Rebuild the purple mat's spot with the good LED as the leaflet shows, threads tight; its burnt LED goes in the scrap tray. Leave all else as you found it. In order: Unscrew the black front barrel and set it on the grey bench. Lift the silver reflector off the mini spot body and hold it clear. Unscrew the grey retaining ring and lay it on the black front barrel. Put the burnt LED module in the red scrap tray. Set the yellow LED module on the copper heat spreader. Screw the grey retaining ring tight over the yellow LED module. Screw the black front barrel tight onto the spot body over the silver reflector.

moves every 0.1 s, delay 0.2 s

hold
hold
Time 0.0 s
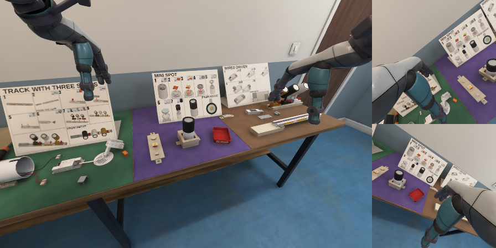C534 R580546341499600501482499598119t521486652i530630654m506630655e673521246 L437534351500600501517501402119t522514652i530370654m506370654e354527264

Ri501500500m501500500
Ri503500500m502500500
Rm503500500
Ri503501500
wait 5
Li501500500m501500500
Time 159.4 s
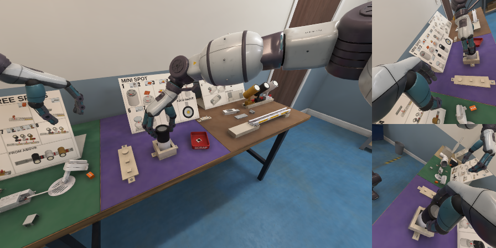C534 R477586365502600500405502468049t521523653i533592654m509592654e593505327 L401558351501600500457500410054t522480653i533405655m509405655e339522227

R501500499501525501500
R501500499501510501500
R500500501
hold
hold
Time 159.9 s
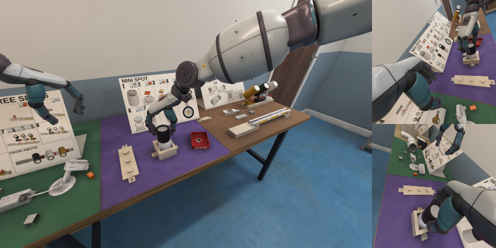C534 R477586365500600500401500516049t521522653i533592654m509592654e595485318 L401558351501600500457500410054t522480653i533405655m509405655e339522227

hold
R500500500500499500500t501510499i500495500m500496499
R500500500500498500500t500501500i500501500m500500501e505508503
R500500500500498500500t500499500m500501500e507512504
R500500500500496500500e509517506
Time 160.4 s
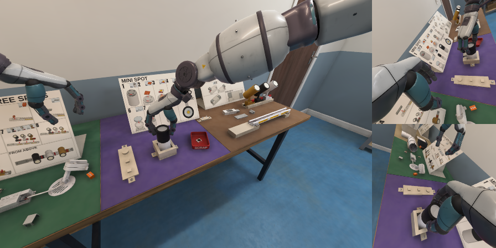C534 R477586365500600500401500514050t522522653i534593655m509592654e595485317 L401558351500600500457500410054t522480653i533405655m509405655e339522227

R500500500500486500500t500499500i500501500m500501500e514537513
R500500500500475501500i500501500m500501500
R501502501499464501500t500498500i500503500m500503500
R500500501499455500500i500502500
R498500500499449500500i500501500m500502499
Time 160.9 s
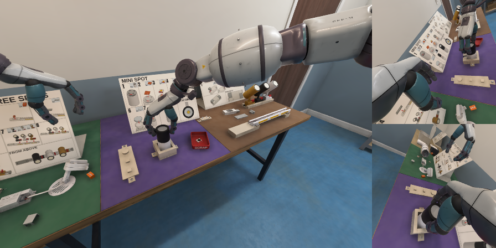C534 R477586365500600501401500489054t522520653i534595654m509594655e600499323 L401558351500600500457500410054t522480653i533405655m509405655e339522227

R497499500499445500500
R498500500499443500500
R498500500499442499500e437511516
R498500500499442498500t500501500m500500501e434498510
R497499500500442498500
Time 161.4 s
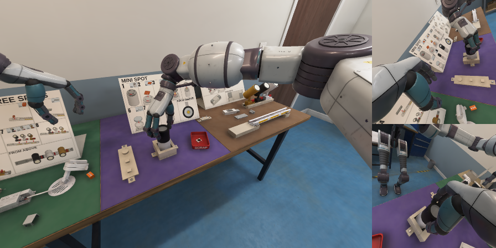C534 R477586365498600500450499413057t522518653i534596654m509597654e584518334 L401558351500600500457500410054t522480653i533405655m509405655e339522227

R498500500500442498500
R499500500500443498500e456496500
R499499500501443498500
R498499499501442499500e473481495
R499499498501442499500e482473493
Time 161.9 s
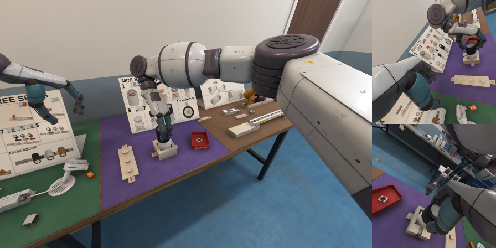C534 R477586365498600499549500413057t522519653i534596654m509597655e558519337 L401558351500600500457500410054t522480653i533405655m509405655e339522227

R500499498501443499500
R500499499501443499500e504478494
R500500500501443499500
R500500500501442500500
R501500499501442500500e532482494
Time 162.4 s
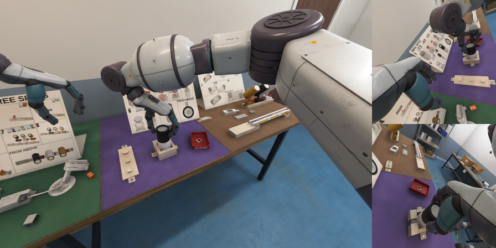C534 R477586365500600499600500507057t522519653i534596654m509597655e554507334 L401558351501600500457500410054t522480653i533405655m509405655e339522227

R501499498501443501500
R501499498501443501500e547487492
R501500499500442501500
R501500499500442501500e559500490
R501500499500443502500
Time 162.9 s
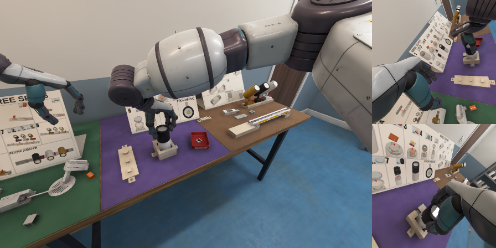C534 R477587365501600500554500584057t522519653i534596654m509597655e569502331 L401558351501600500457500410054t522480653i533405655m509405655e339523227

R501500499500444502500e561512487
R501500500500448502500
R501500500499453502500
R500499500499458502500e536513490
R500500500499472502500
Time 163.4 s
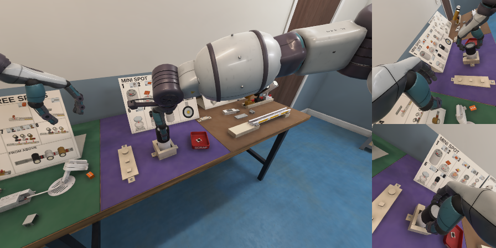C534 R477586365502600501461500592057t522519653i534596654m509597655e597505326 L401558351500600500457500410054t522480653i533405655m509405655e339522227

hold
hold
R499500500500500501500
hold
Rt500502500i500499500m500498500
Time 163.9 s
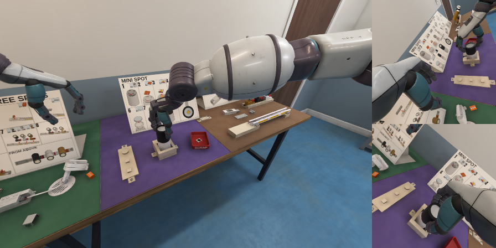C534 R477586365500600500434500575057t522519653i534596654m509597655e606508323 L401558351500600500457500410054t522480653i533405655m509405655e339522227

Rt500505500i500495500m500494500
R500500500500502500500
Rt499500500i500495500m500494500
R500500500500502500500t500503499i500499500m500498499
R500500500500503500500t501511498i499496499m500496498
R500500499500504500500t502519497i499494499m499493498
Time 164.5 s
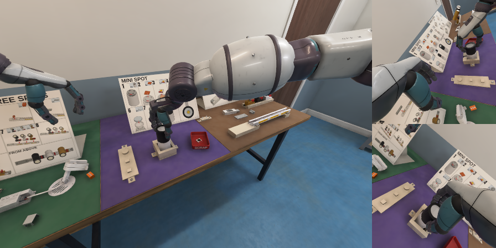C534 R477586365500600500435500576051t521520654i534592655m509592655e606509324 L401558351500600500457500410054t522480653i533405655m509405655e339522227

R500499500500512500500t502520497i499492499m499491498
R500499500500523500500t502520497i499491499m499490498
R499500500500535500500t501519497i499490498m500490497e472487507
R499500499501544499500
R499500500501551499500e449482511
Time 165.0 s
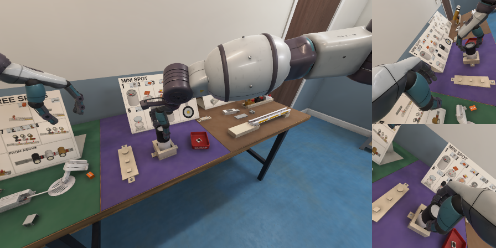C534 R477586365499600500455500590048t522523653i533593655m508592655e603507324 L401558351500600500457500410054t522480653i533405655m509405655e339522227

R499499500501555499500
R499499500500557498500
R499499500500557498500e437498510
R499499500500557497500e440496506
R499499500500557497500e441491501
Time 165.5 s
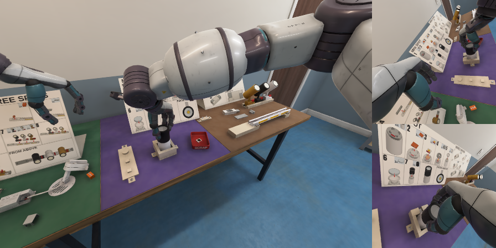C534 R477587365498600499546501589048t522523653i534592654m509591654e579502330 L401558351500600500457500410054t522480653i533405655m509405655e339522227

R499498500500557498500e449495500
R499498501500557498500
R499499501500557498500
R499499501499557499500e482526508
R500499501499557499500
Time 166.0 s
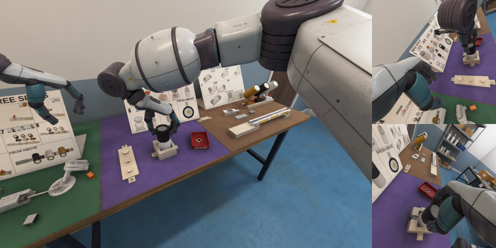C534 R477587365499600501600501497048t521523653i534592654m509591654e552504332 L401558351500600500457500410054t522480653i533405655m509405655e339522227

R500499500499557499500
R500499500499557500500
R500499500500557500500e520509503
R501499500500557500500
R501498500499557501500
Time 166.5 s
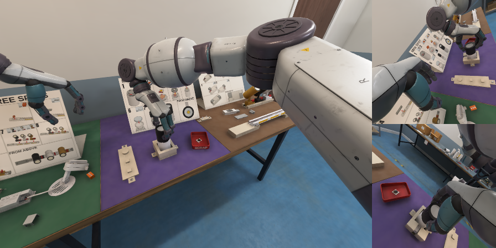C534 R477587365500600501558500418048t521523653i534592654m509591654e552512335 L401558351500600500457500410054t522480653i533405655m509405655e339522227

R501499500499558502500e548499498
R501499500500558502500
R501499499500558501500
R501499499500558502500e559485485
R501499500500558502500
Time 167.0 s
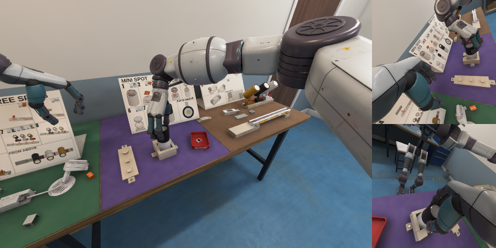C534 R477587365502600501460502408048t521523653i534592654m509591654e571512334 L401558351501600500457500410054t522480653i533405655m509405655e339522227

R500499499500557502500e546467476
R500499499501554502500
R500499499501549502500
R500499499501543502500
R500499499501527501500
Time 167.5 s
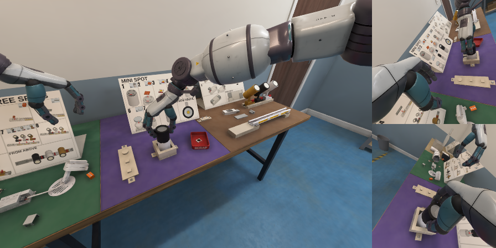C534 R477587365502600500401501484048t521523653i534592654m509591654e593497324 L401558351500600500457500410054t522480653i533405655m509405655e339522227

hold
R501500501501502501500
hold
hold
hold
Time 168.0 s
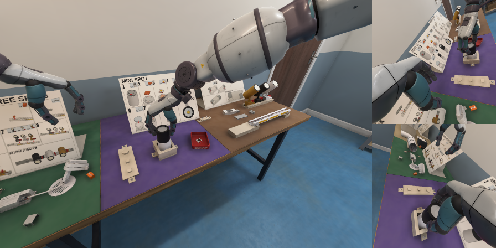C534 R477587365500600500401500516048t521523653i534592654m509591654e592482316 L401558351501600500457500410054t522480653i533405655m509405655e339522227

R499499499500499500500t502515497i499493499m500493498
R499499500500498500500t501505500i500498500m500498500e504506502
R500500500500497500500t499500500i500501500m500501500e507511504
R500500500500496500500t499500500e509516506
R500500500500487500500t499500500i500501500m500501500e514533513
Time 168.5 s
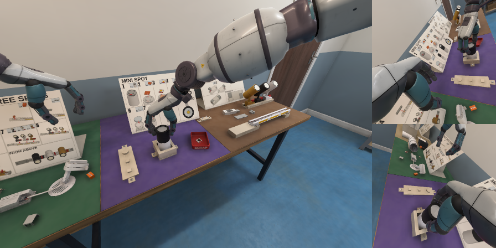C534 R477587365500600500401500514050t522521653i534592654m509592655e593482317 L401558351500600500457500410054t522480653i533405655m509405655e339522227

R500500501500476501500t500499500i500501500m500501500
R500501501499462501500t500497500i500503500m500503500
R500500501499451500500i500502500m500503500
R499501501499445500500
R498500500499443500500t500500499i500501500e452530523
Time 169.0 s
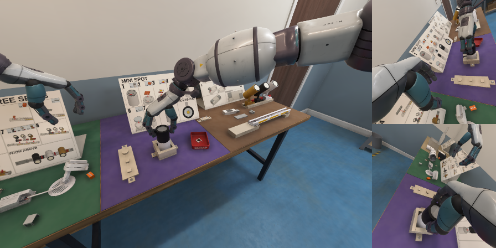C534 R477586365500600501404500472055t521519653i534595654m509595655e597500324 L401558351500600500457500410054t522480653i533405655m509405655e338522227

R498500500499442499500t500501500
R498499500499442499500
R498500500499443498500e439510511
R499501500500443498500
R498500500500442498500e448498502
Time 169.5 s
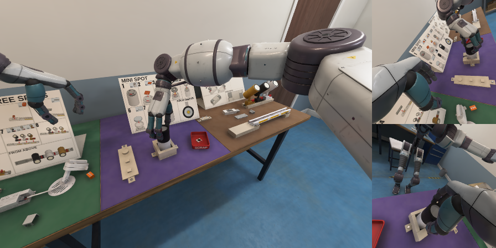C534 R477586365498600500483500401057t521519653i534596654m509596655e571517336 L401557351500600500457500410054t522480653i533405655m509405655e339522227

R498499499500442498500
R498499499501443498500e464487497
R499499499501443498500e476480494
R500499499501443498500
R500500499501443499500e497482495
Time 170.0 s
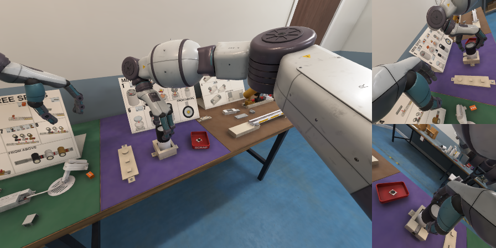C534 R477586365498600499569501427057t521519653i534596654m509596655e554516336 L401558351500600500457500410054t522480653i533405655m509405655e339522227

R500500499501443499500
R500499499501443499500e514478494
R500500499501442500500
R501499499501442500500e533480493
R501500499501443501500
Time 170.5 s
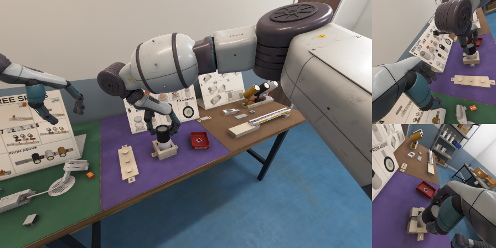C534 R477587365500600499595500531057t521519653i534596654m509596655e557505333 L401558351501600500457500410054t522480653i533405655m509405655e339522227

R501500499500443501500
R501500499500442501500e555494491
R501501499500442501500
R501500499500444502500
R501501499499445502500e561514488
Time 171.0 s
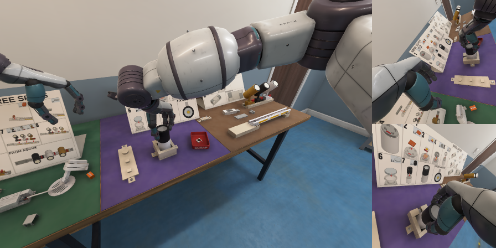C534 R477587365501600500532500595057t521519653i534596654m509596655e575501330 L401558351501600500457500410054t522480653i533405655m509405655e339522227

R501500499499449502500
R501500500500453502500e544514488
R500500500500460503500
R500500500500476503500
R500499500499491502500
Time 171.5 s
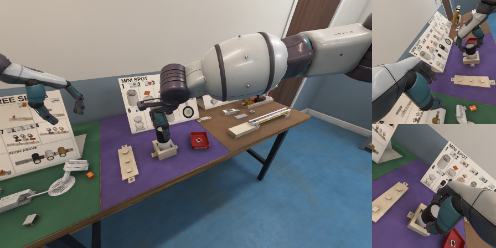C534 R477587365502600501445500584057t521519653i534596654m509596655e601506325 L401558351500600500457500410054t522480653i533405655m509405655e339522227

hold
hold
R500501500500501500500t500502500i500498500m500498500
R500501500500502500500t500505500i500495500m500495500
R500501499500502500500t500505500
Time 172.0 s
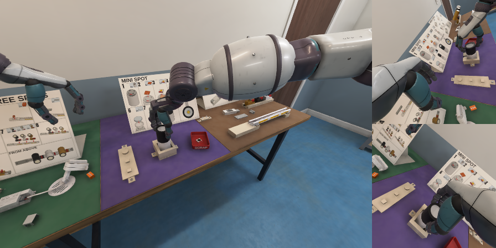C534 R477586365500600500434500575057t521519653i534596654m509596655e606508323 L401558351500600500457500410054t522480653i533405655m509405655e339522227

R500500499500502500500t500505500i500496500m500495500
R500500500500503500500t501505499i500498500m500498499
R500500500500505500500t502517497i499492499m500492498
R500500500500513500500t503529493i499487497m500487495
R499500500500524500500t503533492i498484497m500485495e483489504
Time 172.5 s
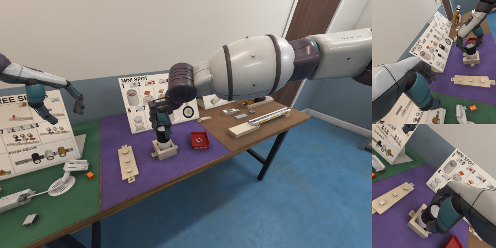C534 R477586365500600500438500578050t521522653i534593655m509592655e606508324 L401558351500600500457500410054t522480653i533405655m509405655e339522227

R499500500500537499500t503533492i498483497m499483495
R499499499501547499500
R499499500501552499500e446486512
R499499500501554499500
R499499500501555498500e438490510
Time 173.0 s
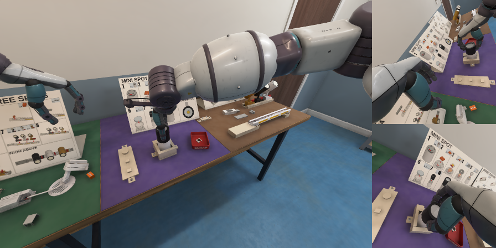C534 R477587365499600500501500600047t521523653i534592655m508591654e590503328 L401558351500600500457500410054t522480653i533405655m509405655e339522227

R499499500500555498500t503532492m500485496
R498499501500554497500e443498506
R499499501500554497500t503531493i498485497m500486496e444492501
R499499500500555498500t503530493e452496500
R499499500500555498500
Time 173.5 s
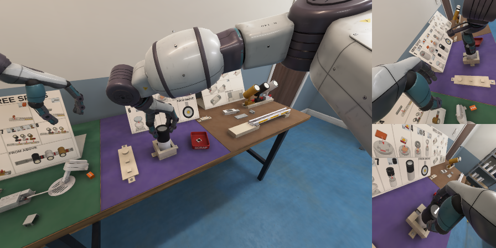C534 R477587365499600500578501563047t521523653i534592655m508591654e567501331 L401558351500600500457500410054t522480653i533405655m509405655e339522227

R499499501499554498500t503529493i499486497e470512503
R499499501499554499500m500487496e473501499
R500498500500555499500e483501499
R500498500500555500500
R500499501499554500500e506514505
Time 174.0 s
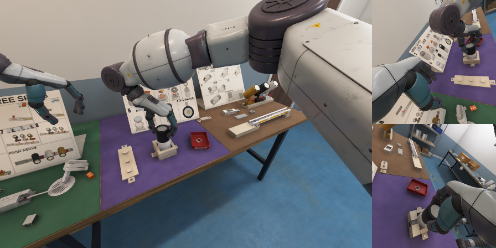C534 R477587365500600501596500470047t521523653i534592655m508591654e549503332 L401558351500600500457500410054t522480653i533405655m509405655e339522227

R500499502499554500500
R500499500499555500500
R501499500500555501500
R501499500500555501500
R501499500500554501500
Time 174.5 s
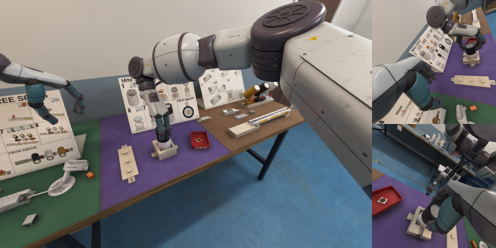C534 R477587365501600501529500404047t521523653i534592655m509591654e553507333 L401558351500600500457500410054t522480653i533405655m509405655e339522227

R501498500499544502500
R501498500499533502500
R500498500500527502500
R499498499500524501500t507528494
R500498499500519501500
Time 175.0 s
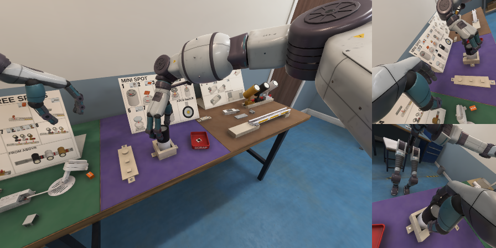C534 R477587365501600500454500411047t518524653i535591655m509592654e572506332 L401558351500600500457500410054t522480653i533405655m509405655e339522227

R500498500500513501500e513493495
R499500500500497500500t512528494m499485496
hold
Rt514528494i497488497
hold
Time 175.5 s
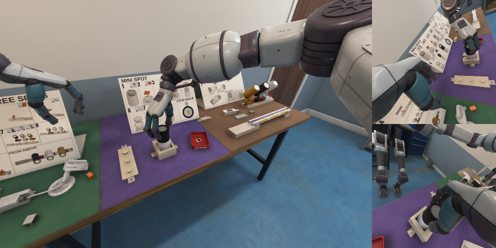C534 R477587365501600500441500419047t516523653i535590654m509592654e579504331 L401557351500600500457500410054t522480653i533405655m509405655e339522227

hold
Rt508519497i498492499m499491498
Rt502504500i500498500m500498500
Rt500499500i500501500m500501500
hold
Rt501500500i500501500m500501500
Rt501500500i500501500m500501500
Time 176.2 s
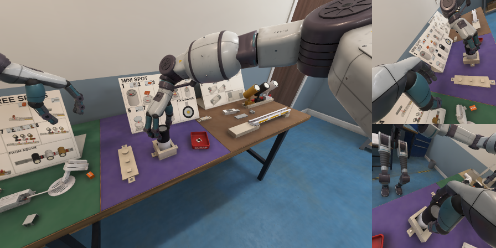C534 R477587365501600500441500419051t516521653i535592655m509593655e578504331 L401558351500600500457500410054t522480653i533405655m509405655e339522227

Rt501497500i500504500m500504500
Rt503494500i499508500m500507500
Rt504494500i499506500m500505500
Rt503498500i499503500
hold
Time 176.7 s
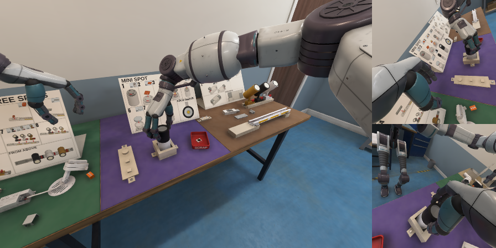C534 R477587365501600500441500420061t518517653i535598655m509598655e578504331 L401558351500600500457500410054t522480653i533405655m509405655e339522227

Rt501502500i499500500
R500499500t501501500
R500496500500500501500
R500493500
R501488500
R501485500
R500483500
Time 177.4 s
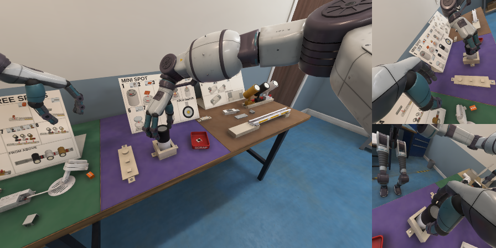C534 R477585365500600500441500420062t521516653i534599655m509599655e579504331 L401558351500600500457500410054t522480653i533405655m509405655e339522227

R500483500500503500500
R500480500500514500500
R503478501500526500500e531489488
R511474502501536500500e547492484
R522474504501539500500e556495480
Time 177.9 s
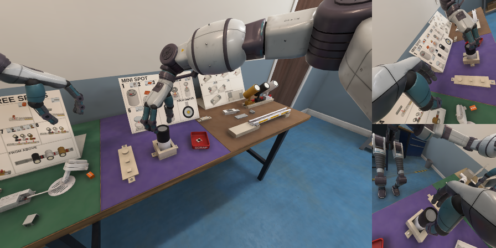C534 R477575365501600500431500428062t521516653i533599655m509599655e585498327 L401558351501600500457500410054t522480653i533405655m509405655e339522227

R535477507500535501500e562504478
R545484510500528501500e560513479
R550488511500524501500e558516477
R550489511500523501500e553512474
R550489511500522500500e548513474
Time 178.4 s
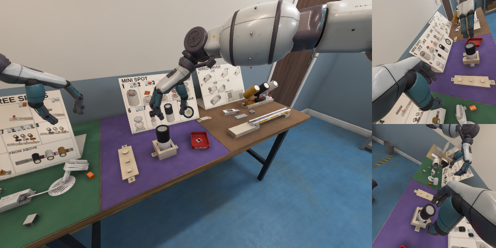C534 R490565368501600500403501475062t521516653i533599655m509599655e608499319 L401558351501600500457500410054t522480653i533405655m509405655e339522227

R547489510500521500500e541509474
R542491509500519500500e533505476
R534493507500516499500e527507480
R525494506501511499500e519509487
R516497504500507499500e512507492
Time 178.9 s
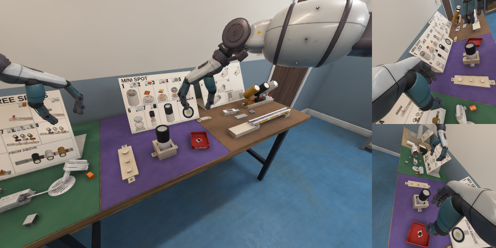C534 R515560373499600499401499514062t521516653i533599655m509599655e631504306 L401558351501600500457500410054t522480653i533405655m509405655e339522227

R509498502500504500500
hold
R501499500
hold
hold
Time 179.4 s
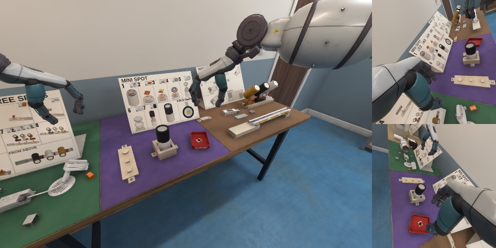C534 R523558375499600500403499526062t521516653i533599655m509599655e638507301 L401558351500600500457500410054t522480653i533405655m509405655e339522227

hold
hold
hold
hold
hold
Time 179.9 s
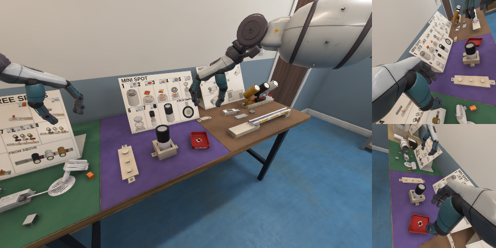C534 R523558375500600500403500526062t521516653i533599655m509599655e638507301 L401558351500600500457500410054t522480653i533405655m509405655e339522227

hold
hold
hold
